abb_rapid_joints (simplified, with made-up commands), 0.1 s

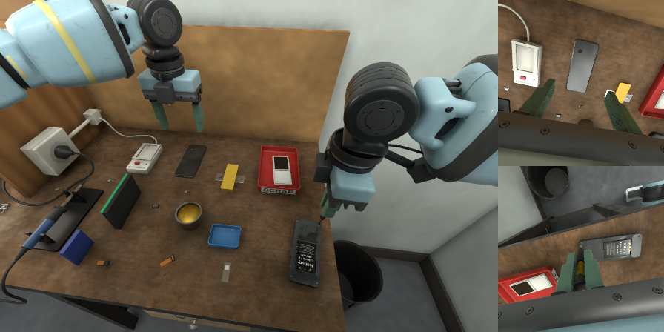R joints 130 31 -88 109 95 -92 -10, 480 -101 80, 1 1 -100, -100 4 -1, 12. L joints 135 30 -93 69 98 -95 39, 641 226 118, 0 -1 -100, 1 -100 1, 76. Torso joints 269. Base. Head 8 45. Camera 235 11 412, 70 10 -71, 14 -99 0
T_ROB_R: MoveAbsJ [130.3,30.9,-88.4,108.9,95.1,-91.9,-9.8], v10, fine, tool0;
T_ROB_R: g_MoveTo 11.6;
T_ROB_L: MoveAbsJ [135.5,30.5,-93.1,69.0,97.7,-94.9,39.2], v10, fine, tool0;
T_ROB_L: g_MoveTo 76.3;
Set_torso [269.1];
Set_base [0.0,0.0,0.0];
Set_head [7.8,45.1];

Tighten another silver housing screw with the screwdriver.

T_ROB_R: MoveAbsJ [130.3,30.9,-89.0,108.8,95.1,-91.6,16.9], v30, fine, tool0;
T_ROB_R: g_MoveTo 0.0;
T_ROB_L: MoveAbsJ [135.4,30.4,-93.2,68.9,97.7,-94.9,39.1], v20, fine, tool0;
